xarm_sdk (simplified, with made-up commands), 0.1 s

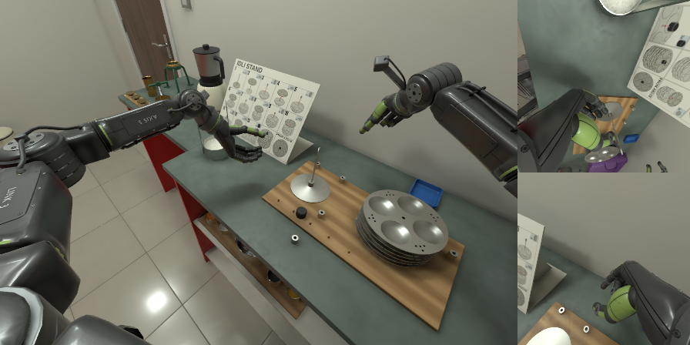R 722 -76 214, 12 39 -91, 96 -27 1, 17, tips 15 24 124, 16 69 126, 6 43 74, -10 40 66, -22 40 59. L 601 211 167, 44 -88 -17, 7 -15 99, 35, tips 15 -22 125, 21 -72 125, 4 -72 125, -12 -72 122, -28 -75 109. Base. Camera 103 30 544, 68 25 -69, 34 -94 0
right.set_servo_cartesian([721.9, -75.9, 214.4, 179.5, -24.1, 74.6])
right.set_gripper_position(149)
right.move_thumb(15.3, 24.4, 124.3)
right.move_index(15.5, 69.1, 125.8)
right.move_middle(6.2, 43.4, 74.3)
right.move_ring(-10.2, 40.1, 65.7)
right.move_little(-21.7, 39.5, 59.4)
left.set_servo_cartesian([601.3, 210.8, 167.4, 99.8, -0.1, 26.2])
left.set_gripper_position(313)
left.move_thumb(15.0, -21.7, 124.5)
left.move_index(21.0, -71.8, 125.4)
left.move_middle(4.1, -72.3, 125.3)
left.move_ring(-12.5, -72.4, 121.7)
left.move_little(-27.5, -74.6, 109.3)
base.move(0.0, 0.0, 0.0)

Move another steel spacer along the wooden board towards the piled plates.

right.set_servo_cartesian([721.6, -76.9, 214.4, 179.5, -24.1, 74.6])
right.set_gripper_position(150)
right.move_thumb(15.3, 24.5, 124.3)
right.move_index(15.4, 68.9, 125.8)
right.move_middle(5.7, 43.5, 73.5)
right.move_ring(-10.2, 40.0, 65.7)
right.move_little(-21.0, 39.7, 58.9)
left.set_servo_cartesian([601.0, 209.8, 167.7, 99.8, -0.1, 26.2])
left.set_gripper_position(311)
left.move_thumb(15.1, -21.4, 124.6)
left.move_index(20.9, -71.8, 125.0)
left.move_middle(4.1, -71.9, 125.3)
left.move_little(-27.5, -74.5, 109.3)
base.move(1.0, 1.3, 0.6)
